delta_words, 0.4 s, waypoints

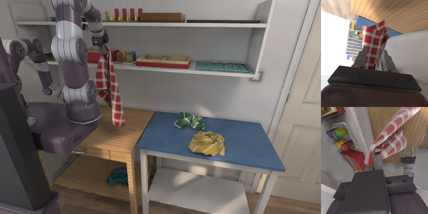R -335 142 1093, -4 80 60, -21 58 -79, 7. L -498 477 1082, 89 46 9, -11 1 99, 42. Base. Camera 1537, 0 42 91, 100 -1 0

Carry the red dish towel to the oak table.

R right 0 tipaway 0 close 4 L right 42 down 83 away 80 cw 17 tipright 10 B500500500
